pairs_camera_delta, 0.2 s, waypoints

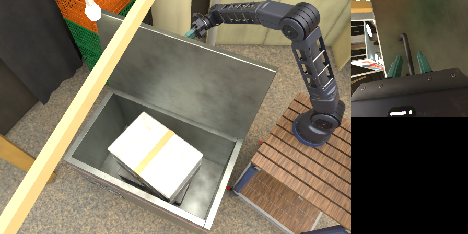R 49 -409 1458, -79 61 3, 16 15 97, 38. Camera 2269, -2 -46 -89

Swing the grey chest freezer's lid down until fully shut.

position x=-11 y=+9 z=+0 rotation rx=-0.2 ry=-0.1 rz=+0.1
